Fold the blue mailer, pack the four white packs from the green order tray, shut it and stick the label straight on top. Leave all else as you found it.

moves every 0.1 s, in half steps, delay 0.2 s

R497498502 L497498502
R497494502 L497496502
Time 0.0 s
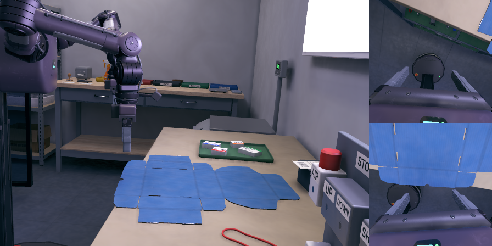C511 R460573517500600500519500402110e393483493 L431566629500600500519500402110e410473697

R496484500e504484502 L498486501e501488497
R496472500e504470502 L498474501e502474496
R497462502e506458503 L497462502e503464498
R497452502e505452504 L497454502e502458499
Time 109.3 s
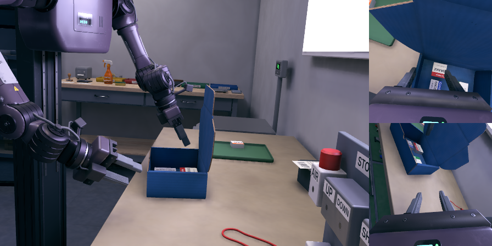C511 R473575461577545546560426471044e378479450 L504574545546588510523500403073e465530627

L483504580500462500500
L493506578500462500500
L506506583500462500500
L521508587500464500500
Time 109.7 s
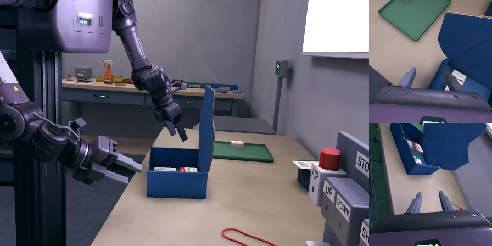C511 R473575461577545546560426471044e378479450 L500575563540589523551499414073e459531637

R499498503 L541510587498464501500
L558510586496464502500
L570510583495466502500
L575510578495468502500
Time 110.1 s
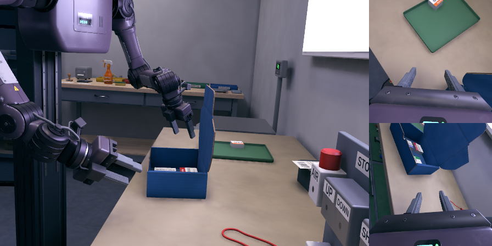C511 R473575461577545546560426471044e378480450 L506577582532589532573499432073e454530646

L576508576496470502500
L577510573496470502500
L577510575496468502500
L577510575496468500500
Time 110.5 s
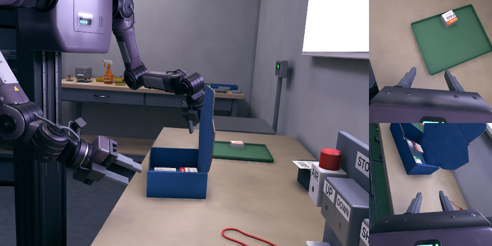C511 R473575461577545546560426471044e378480450 L523579599521591536588499452073e450531647

L577508575496468500500
L577508573496470502500
L577508573496470502500
L577508573496468500500
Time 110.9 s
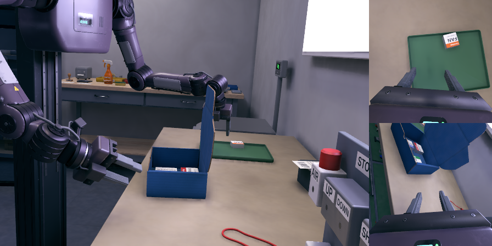C511 R473575461577545546561426471044e378480450 L541582615510592537597499476073e455531642

L576508571496470500500
L569506566497472499500
L551504550497480499500
L531500530498488501500
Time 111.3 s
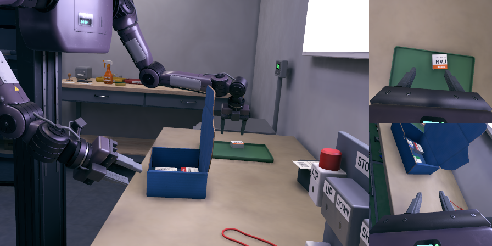C511 R473575461577545546561426471044e378479450 L557584631500594535600500500073e468527636

L513498514500494500500
hold
hold
hold
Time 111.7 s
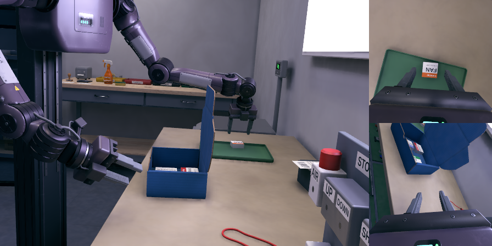C511 R474575461577545546561426472044e378479450 L564585637496594534600501509073e476522634

hold
L502528504
L500556504
L497560503e516490491
